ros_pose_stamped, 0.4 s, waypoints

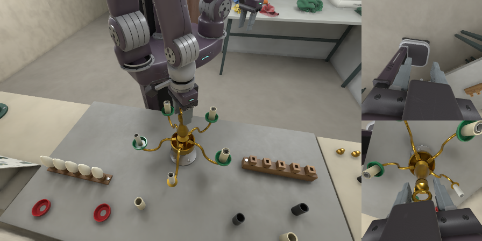R 311 -170 260, -1 0 -100, 99 -11 -1, 48. L 72 412 330, 0 0 -100, 100 -5 0, 42. Base. Camera 612 -390 670, -53 37 -76, 60 80 -3
right_pose: {position: {x: 0.3107, y: -0.1705, z: 0.2597}, orientation: {x: -0.746, y: -0.666, z: 0.005, w: 0.003}}
right_gripper: {position: 0.0482}
left_pose: {position: {x: 0.0724, y: 0.4121, z: 0.3296}, orientation: {x: 0.726, y: 0.688, z: -0.002, w: 0.000}}
left_gripper: {position: 0.0422}
base: {forward: 0.0000, left: 0.0000, turn_left: 0.000}

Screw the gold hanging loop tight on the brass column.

right_pose: {position: {x: 0.3103, y: -0.1708, z: 0.2599}, orientation: {x: -0.374, y: -0.927, z: 0.004, w: 0.005}}
